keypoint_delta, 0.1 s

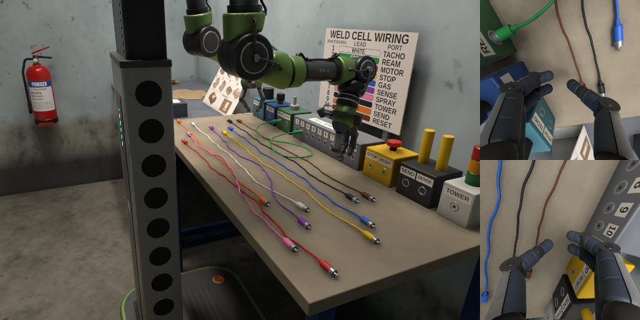R 308 357 979, 14 97 19, 61 -24 76, 21, tips 0 -19 145, 12 19 147, -12 19 146. L 63 357 1523, 8 100 0, -100 8 2, 21, tips 0 19 145, 12 -18 146, -12 -18 146. Base. Camera 436, 1 37 93, 100 -2 0

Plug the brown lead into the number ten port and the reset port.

R512502446498501492517499486t500500500i500499500m500500500 L480503509504500497512496516t500500500i500501500m500500500 B500500500
